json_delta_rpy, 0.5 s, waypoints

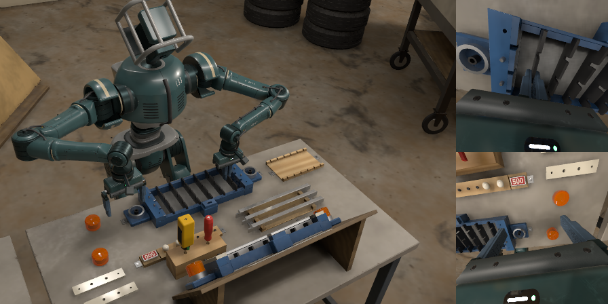R 401 -316 202, 0 1 -100, 0 -100 -1, 110. L 331 155 52, 0 0 -100, -10 -99 0, 4. Base. Camera 1432 -777 1296, -60 51 -61, 60 80 7

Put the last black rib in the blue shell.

{"right": {"position": {"x": -0.1, "y": 0.3, "z": -0.1}, "rotation": {"roll": -0.4, "pitch": 0.2, "yaw": 0.0}}, "left": {"position": {"x": 0.1, "y": 0.1, "z": -13.1}, "rotation": {"roll": -0.1, "pitch": -0.4, "yaw": 0.1}, "grip": 0.00}, "base": {"forward": -0.5, "left": -0.1, "turn_left": 0.0}}
